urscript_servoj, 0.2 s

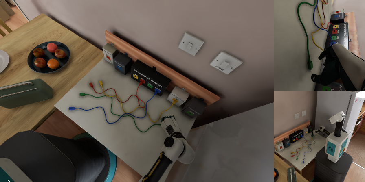R joints 19 31 87 64 -64 -96, 571 -356 39, 62 -14 -77, 22 98 0, 31, tips 15 15 124, 15 79 125, 7 43 74, -10 40 65, -22 40 59. Torso joints 353. Base. Camera 311 -238 787, 37 18 -91, 57 -82 7
servoj([0.3376, 0.5484, 1.5101, 1.1233, -1.1177, -1.6835])
rq_move(172)
set_thumb([0.015, 0.015, 0.124])
set_index([0.015, 0.079, 0.125])
set_middle([0.007, 0.043, 0.074])
set_ring([-0.010, 0.040, 0.065])
set_little([-0.022, 0.040, 0.059])
set_torso([0.353])
set_base([0.000, 0.000, 0.0000])

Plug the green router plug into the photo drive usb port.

servoj([0.3165, 0.5063, 1.5931, 0.9263, -1.1084, -1.4086])
rq_move(171)
set_ring([-0.010, 0.040, 0.066])
set_little([-0.021, 0.039, 0.060])
